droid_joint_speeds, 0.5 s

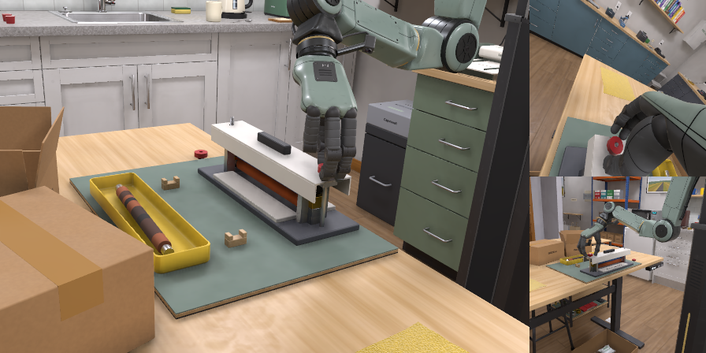R joints -22 6 103 33 -90 -59, 451 281 127, 1 0 -100, 6 100 0, 37, tips 19 28 149, 31 84 150, 8 84 150, -13 49 79. Torso joints 769. Base. Camera 714 1079 421, -19 -91 -36, -98 18 5

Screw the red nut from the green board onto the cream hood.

[-0.03, 0.41, -0.57, 0.17, -0.67, -1.15, 0.81, 0.001, 0.017, 0.000, 0.000, -0.015, -0.001, 0.000, -0.015, 0.000, 0.000, 0.000, 0.000, 0.000, 0.000, 0.000, 0.000]
